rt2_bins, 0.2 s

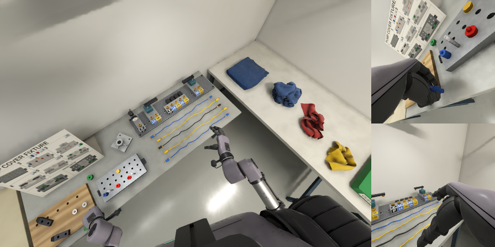R 341 -196 1090, 57 32 -75, 75 -57 33, 96, tips 15 -12 123, 26 105 124, 5 106 125, -16 106 122, -40 102 103. L 140 526 906, -24 33 -91, -82 -57 1, 15, tips 16 -31 124, 22 -61 125, 5 -62 126, -11 -40 62, -27 -38 56. Base. Camera 213 -17 1765, 35 -11 -93, -30 -95 0

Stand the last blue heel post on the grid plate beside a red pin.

0 128 128 128 128 128 128 0 128 128 128 128 128 128 128 128 128 128 128 128 128 128 128 134 107 142 120 138 107 255 129 126 127 128 129 127 128 129 127 128 128 127 128 128 127 128 128 128
